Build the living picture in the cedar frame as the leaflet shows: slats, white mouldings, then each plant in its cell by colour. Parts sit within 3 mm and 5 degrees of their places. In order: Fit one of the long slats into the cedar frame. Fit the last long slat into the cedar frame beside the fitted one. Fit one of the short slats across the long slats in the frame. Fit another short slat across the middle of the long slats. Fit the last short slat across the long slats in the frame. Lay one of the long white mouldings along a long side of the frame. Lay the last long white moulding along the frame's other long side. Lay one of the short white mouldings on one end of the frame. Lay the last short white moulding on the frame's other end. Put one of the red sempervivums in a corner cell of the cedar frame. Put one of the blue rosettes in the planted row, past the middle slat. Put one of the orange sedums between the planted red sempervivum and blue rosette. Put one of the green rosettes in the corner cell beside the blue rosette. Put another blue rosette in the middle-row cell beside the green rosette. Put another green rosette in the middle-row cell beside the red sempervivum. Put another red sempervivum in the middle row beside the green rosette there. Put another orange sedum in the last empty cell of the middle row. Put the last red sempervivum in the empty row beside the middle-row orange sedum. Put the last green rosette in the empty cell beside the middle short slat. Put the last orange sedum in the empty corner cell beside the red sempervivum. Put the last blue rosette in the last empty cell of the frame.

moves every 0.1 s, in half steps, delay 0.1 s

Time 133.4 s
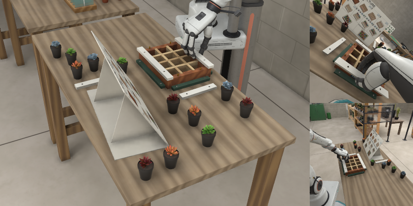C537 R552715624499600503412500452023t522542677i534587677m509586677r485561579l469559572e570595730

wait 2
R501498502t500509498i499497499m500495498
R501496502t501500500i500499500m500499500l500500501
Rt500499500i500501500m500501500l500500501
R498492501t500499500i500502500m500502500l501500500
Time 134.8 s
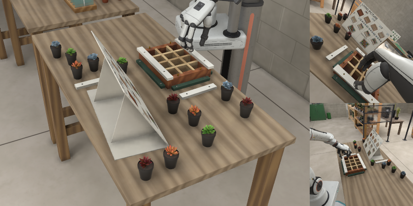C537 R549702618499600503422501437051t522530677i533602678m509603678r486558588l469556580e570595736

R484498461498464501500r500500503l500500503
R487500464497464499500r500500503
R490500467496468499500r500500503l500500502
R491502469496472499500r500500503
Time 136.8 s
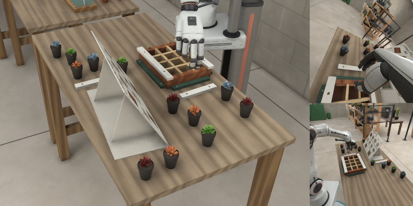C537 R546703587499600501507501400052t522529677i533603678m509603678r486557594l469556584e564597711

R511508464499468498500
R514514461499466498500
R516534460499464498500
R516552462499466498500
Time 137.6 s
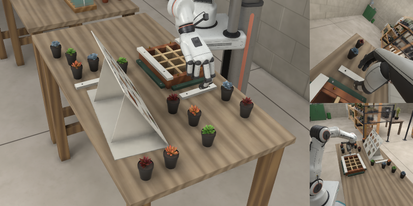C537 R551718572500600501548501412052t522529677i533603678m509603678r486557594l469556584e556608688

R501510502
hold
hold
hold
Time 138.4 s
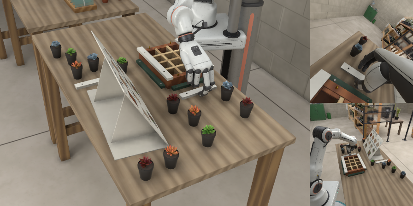C537 R551726572501600501549501413043t522535677i533599678m509599678r486557594l469556584e556610685

Rt499505500i500496500m500495500
Ri500496501m500495500
R501504502497500499500t499506499i500496500m500495500
Rt500507499i500495500m500495500
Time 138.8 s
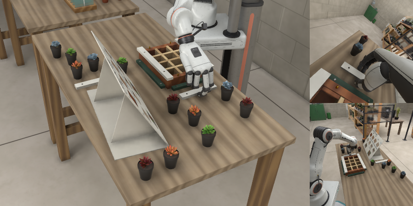C537 R551727572501600501549501413036t522536677i533595678m509593678r486557594l469556584e555610684

Rt500507499i500494500m500495500
Rt500506500i500495500m500495500
Rt500506500i500495500m500495500
Rt500503500i500494500m500499500
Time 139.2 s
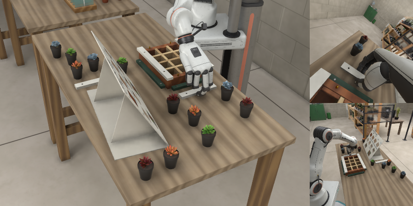C537 R551727572501600501549500413026t522540677i533588678m509587678r486557594l469556584e555610684

Rt500501499i500498500
Rt500510497i500498498m500496498r500500499l501500499
R501504502t501517496i499495498m500493497r500500496l501500496
R499490504t502523494i499493497m500491496
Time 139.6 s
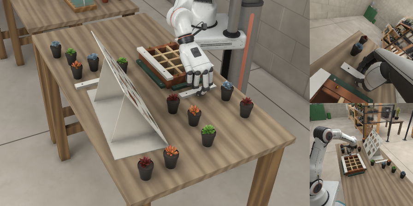C537 R551727572501600501549500413025t521540677i534586678m509586678r486557593l470556584e555610684

R500472506i499492498r500500496l501501496
R494444513t501519495r500500496l501501496
R489424523r500500496
R483412540r500501496l500501497
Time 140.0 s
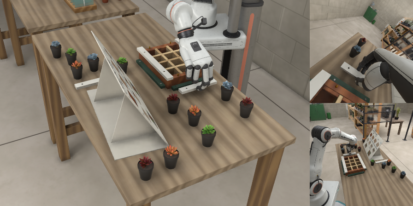C537 R550719574501600500549500413023t522542677i534586678m509586678r486557588l470557578e556608687

R475416556r500501496l500501497
R464432572
R458452585r499501496l500501497
R455474595
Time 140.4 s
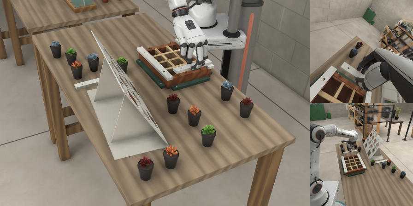C537 R544703586501600499549499413023t522542677i534586678m509586678r486558583l470558575e558601701

R454490597
R453498600r500502498l500501499
R453500600504500501500
R453500600
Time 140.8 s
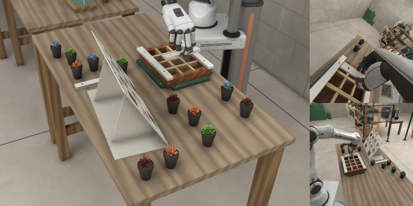C537 R534701607501600498549498413023t522542677i534586678m509586678r486560580l469559573e560597715

R453498600
R453498600
R453500600
R453504600
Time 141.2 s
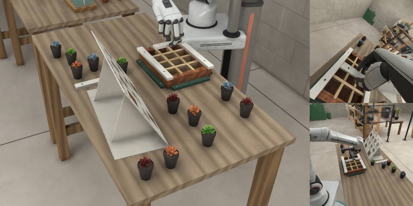C537 R523701628501600498549498413023t522542677i534586678m509586678r486560580l469560572e564595725

R455510595
R465526574
R478540550
R487536528
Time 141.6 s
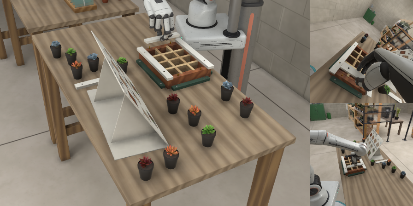C537 R515705645502600498549498413023t522542677i534586678m509586678r486560580l469560572e566595729

R494522513504500501500
hold
R501502502
hold
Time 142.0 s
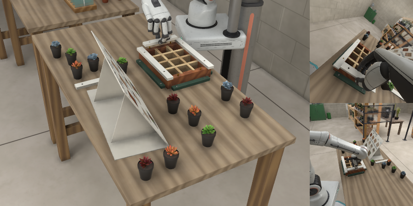C537 R514709647502600500549500413023t522542677i534586678m509586678r486560580l469560572e564595728

Rt502519495i498491497r499501499
hold
R501504502500502500500
R501510502
R501510504503502501500
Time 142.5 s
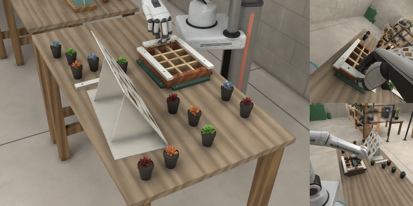C537 R514709647501600501548500412023t522542677i534586678m509586678r485561579l469560572e564595728

R501508504
R503506501500500500500
R501506502
R498504501
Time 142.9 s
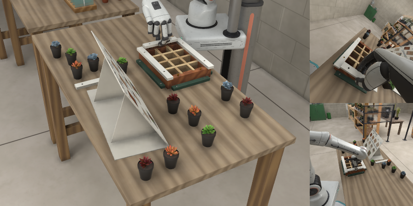C537 R514712647501600502547501412023t522542677i534586678m509586678r485561579l469560572e563595727

hold
R499504503
R501506504
R501510502
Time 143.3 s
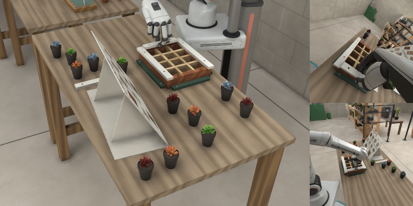C537 R513713647501600502548501412023t522542677i534586678m509586678r485561579l469560572e563595727

R501510502
hold
hold
hold
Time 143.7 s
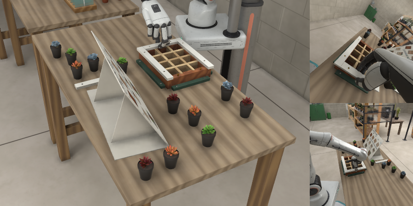C537 R513715647501600502548501412023t522542677i534586678m509586678r485561579l469560572e562595726

Rt502514496i499494498m499493497
R501496502t501505499i500498499m500498499
R501494502t500499500i500501500m500501500
R501492502t500499500i500501500m500501500
R501484502t500498500i500502500m500502500
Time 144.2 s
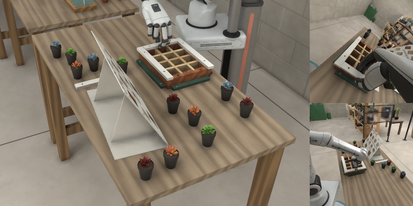C537 R514714647501600502548501412026t522540677i534587678m509587678r485561579l469560572e562595726

R501476502t500498500i500502500m500502500
R501478502t500495500i500506500m500507500r500499502l500499502
R501484502t500491500i500511500m500512500l500500504
R501490502t500491500i500513500m500513500r500497509l500498505
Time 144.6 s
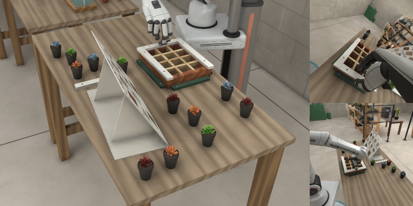C537 R514710647501600502548501412034t522537677i534592678m509592678r485560580l468559573e564595728

Rt500495500r500498506l501497508
Rl501498505
Rr500500503
Rl501500502
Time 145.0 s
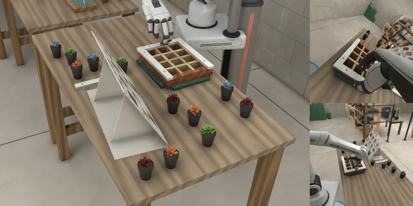C537 R514709647501600502548501412052t522530677i534603678m509603678r486558587l469557581e564595728

Rt500495501i499507502m499495497r500500503
Rt500482502i496522503m498476481r500500503
Rt500468501i492533501m498462456r500500503l501499501
Rt500464498i491530498m500467444r500500503l501499501
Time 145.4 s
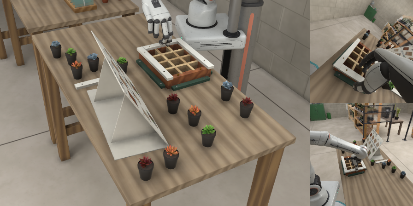C537 R514709647501600502548501412062t521518679i531619681m508586666r486557591l469556583e564595728

Rt500472496i492523495m501484454l500499502
Rr500500501l500500501
Rm501498491
Rm501501494
